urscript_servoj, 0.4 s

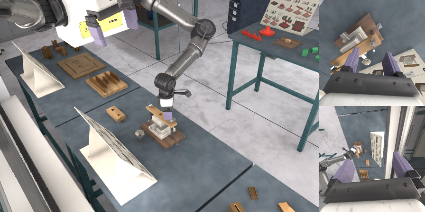R joints 119 35 -97 79 -68 97 41, 580 -203 754, 9 10 -99, 9 -99 -9, 94. L joints 57 32 -103 106 50 -73 -50, 380 117 192, 4 4 -100, 71 -70 0, 59. Torso joints 681. Base. Camera 1166 -525 1016, -63 48 -61, 63 77 -6
servoj([2.0782, 0.6117, -1.6859, 1.3834, -1.1837, 1.6885, 0.7143]) # right
rq_move(0) # right
servoj([0.9886, 0.5572, -1.7962, 1.8431, 0.8721, -1.2709, -0.8776]) # left
rq_move(96) # left
set_torso([0.681])
set_base([0.000, 0.000, 0.0000])

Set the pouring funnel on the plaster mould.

servoj([0.9503, 0.4006, -1.9211, 1.9311, 0.5997, -1.5091, -0.7021]) # left
rq_move(71) # left
